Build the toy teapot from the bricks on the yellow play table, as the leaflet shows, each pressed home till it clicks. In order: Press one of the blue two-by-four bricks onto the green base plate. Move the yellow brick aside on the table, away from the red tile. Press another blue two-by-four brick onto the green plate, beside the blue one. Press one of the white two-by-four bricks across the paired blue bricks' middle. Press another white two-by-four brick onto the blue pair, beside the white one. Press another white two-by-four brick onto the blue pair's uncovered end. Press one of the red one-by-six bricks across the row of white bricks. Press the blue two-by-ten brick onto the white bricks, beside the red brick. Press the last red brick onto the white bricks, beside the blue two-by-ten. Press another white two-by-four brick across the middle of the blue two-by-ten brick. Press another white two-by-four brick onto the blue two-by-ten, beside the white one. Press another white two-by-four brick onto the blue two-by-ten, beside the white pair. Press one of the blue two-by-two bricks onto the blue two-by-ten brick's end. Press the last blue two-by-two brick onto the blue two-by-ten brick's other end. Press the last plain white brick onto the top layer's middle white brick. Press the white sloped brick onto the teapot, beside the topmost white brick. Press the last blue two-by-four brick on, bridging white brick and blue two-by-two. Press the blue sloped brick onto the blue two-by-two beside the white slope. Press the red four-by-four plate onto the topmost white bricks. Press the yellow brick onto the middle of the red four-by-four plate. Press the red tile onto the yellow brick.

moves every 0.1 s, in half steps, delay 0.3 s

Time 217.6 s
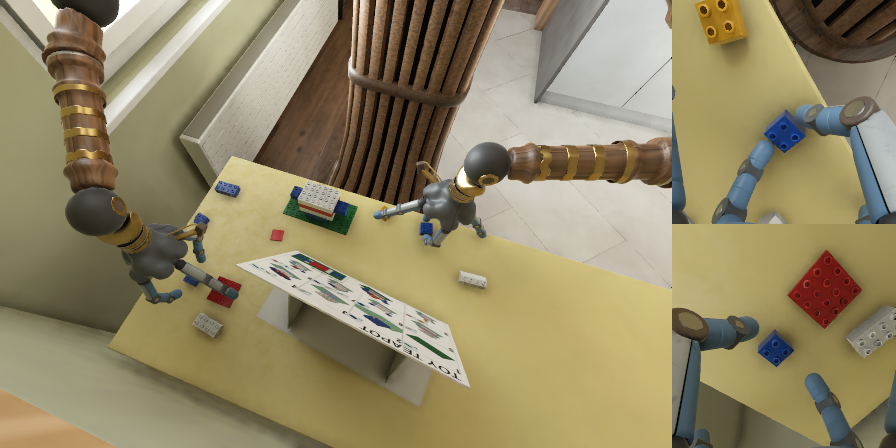C563 R408687308514599494458500409075t500453679i646500658m500547678r354500658e383584410 L560694343485599502513500599035t500527679i642500662m500473679r354500657e670596335

L501488502t500471481i495500504m500539472r508500506
L499474502i494500505r508500506
L487462504i495500503r508500506
L471456506500502500500i496500502r508500505
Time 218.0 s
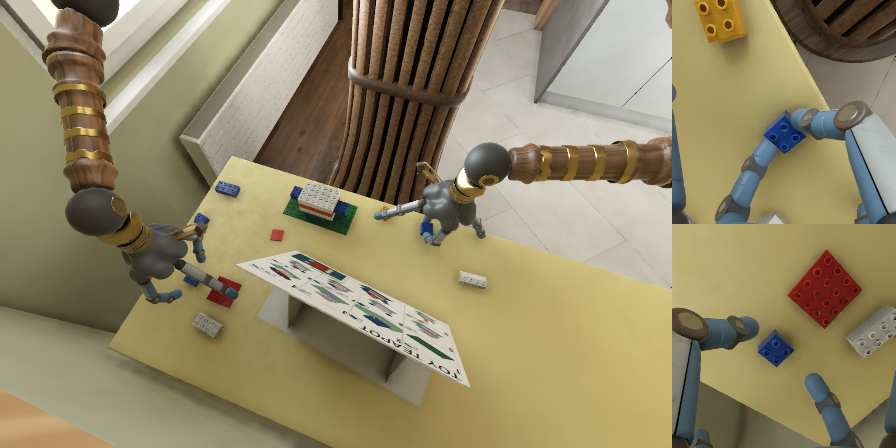C563 R408687308514599494458500409075t500453679i646500658m500547678r354500658e383584410 L560694343485599502513500599025t500523678i640500663m500478677r358500660e670596335

L447454511500508500500i497500502r508500505
L425452515500512500500i493500504r508500505e424522442
L413456516499512498500i492500505r507500504e406530439
L410462519500512500500i494500503r507500504e398532447
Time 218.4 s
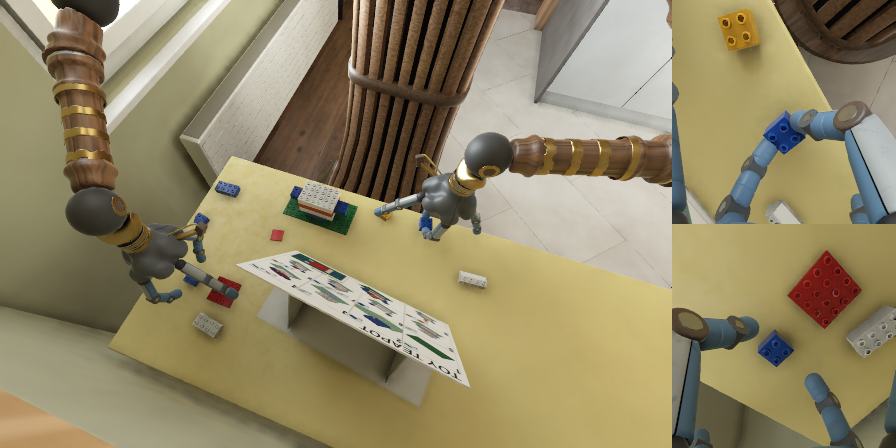C563 R408687308514599494458500409075t500453679i646500658m500547678r354500658e383584410 L557687343485599502514500599024t500522677i631500669m500478677r367500667e668595332

L408470519500512500500i495500502r507500504
L407476517498512501500
L405480518498512501500i495500502r506500503
L405484518501512502500i494500503r505500502e391524474
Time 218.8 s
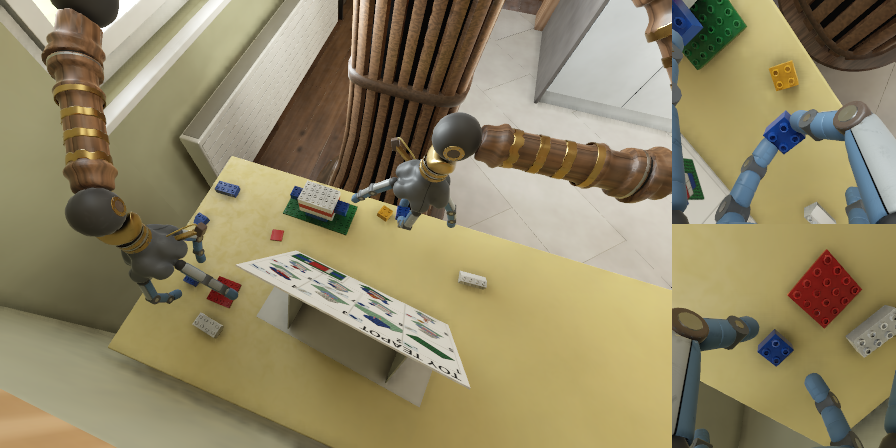C563 R408687308514599494458500409075t500453679i646500658m500547678r354500658e383583410 L538677347486599504523500597024t500522677i624500674m500478677r376500672e649601320

L412490518501510502500e399516478
L421494516499510502500
R502498501 L441496512
L465496508499502502500
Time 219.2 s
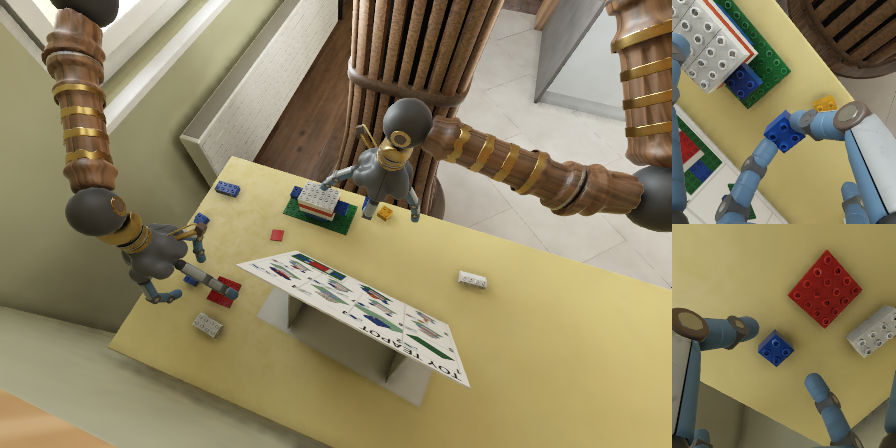C563 R408687308514599494458500409075t500453679i646500658m500547678r354500658e383583410 L517673350487599505532499595024t500522677i619500676m500478677r383500676e624608313

L484498502
hold
L502498501
hold
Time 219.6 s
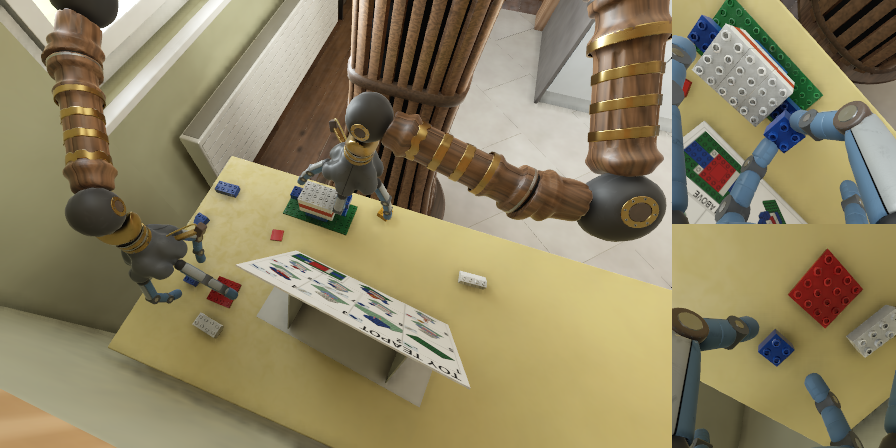C563 R408688308514599494458500409075t500453679i646500658m500547678r354500658e383583410 L503672353487599505536500593024t500522677i615500677m500478677r385500677e608610311

hold
hold
L502512501501500498500
L503526503501500496500
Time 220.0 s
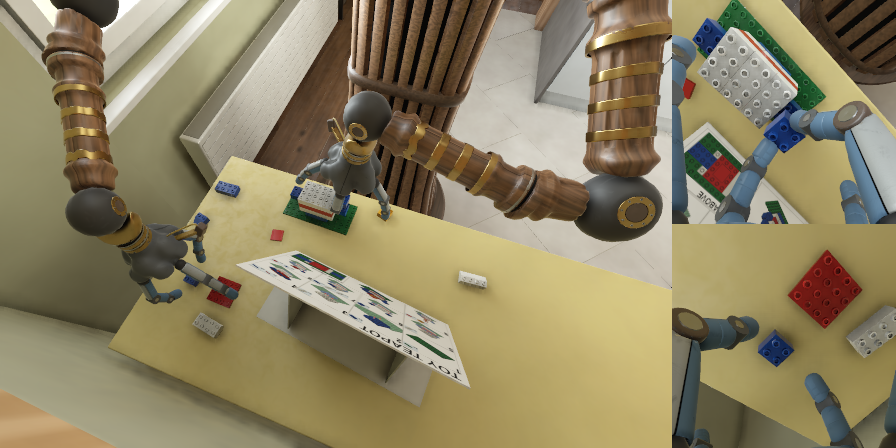C563 R408688308514599494458500409075t500453679i646500658m500547678r354500658e383584410 L502672353486599505536500593024t500522677i615500677m500478677r385500677e608611311

L501526504
L499518504
L501510502
L502506501
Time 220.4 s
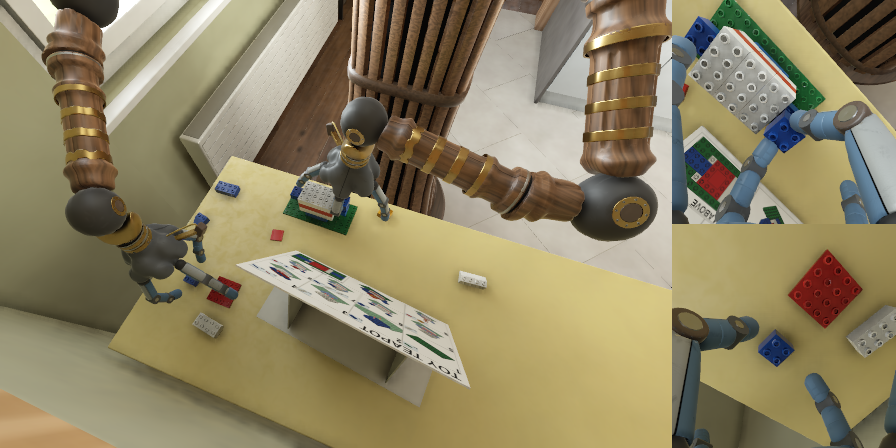C563 R408688308514599494458500409075t500453679i646500658m500547678r354500658e383584410 L502675353488599506536499593024t500522677i615500677m500478677r385500677e607612311

hold
L504500505
L501500504e495496495
L499500502
